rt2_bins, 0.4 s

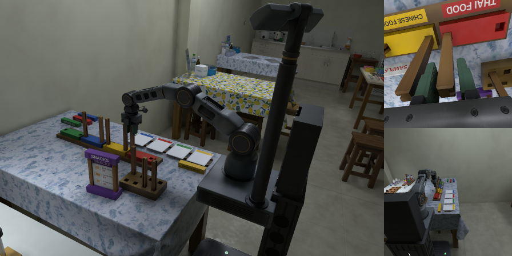R 673 -29 180, 0 -1 -100, -100 -1 0, 28. Base. Camera -141 1045 839, 36 -83 -42, -90 -43 8

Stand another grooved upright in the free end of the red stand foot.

0 128 128 137 128 128 128 178 128 128 128
